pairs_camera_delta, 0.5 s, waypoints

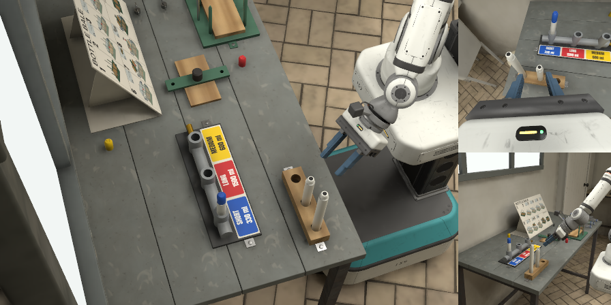R 236 22 1666, -60 70 39, -53 -71 47, 46. Base. Camera 1617, 1 -53 -85

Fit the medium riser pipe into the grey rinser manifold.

position x=-2 y=+43 z=+51 rotation rx=-4.6 ry=-0.4 rz=+13.7 | base forward=+0 left=+0 turn_left=+0.0
